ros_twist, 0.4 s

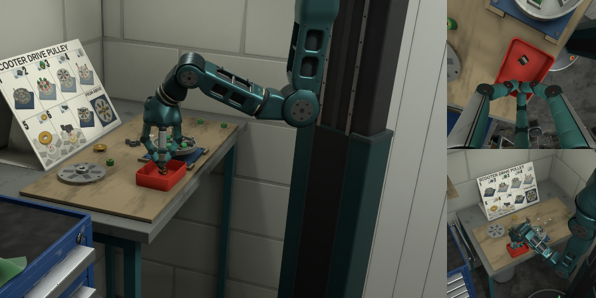R 311 -229 78, 0 0 -100, -39 92 0, 9, tips 0 -15 153, 7 4 150, -13 8 152. Base. Camera 1057 730 594, -66 -66 -37, -72 69 6

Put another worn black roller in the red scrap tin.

twist: {linear: {x: -0.001, y: -0.001, z: -0.064}, angular: {x: 0.00, y: 0.00, z: 0.00}}
gripper: {position: 0.000}
thumb: {thumb_x: 0.000, thumb_y: 0.000, thumb_z: 0.000}
index: {index_x: 0.003, index_y: 0.002, index_z: 0.001}
middle: {middle_x: -0.002, middle_y: 0.000, middle_z: 0.002}
cmd_vel: {linear: {x: 0.000, y: 0.000}, angular: {z: 0.000}}
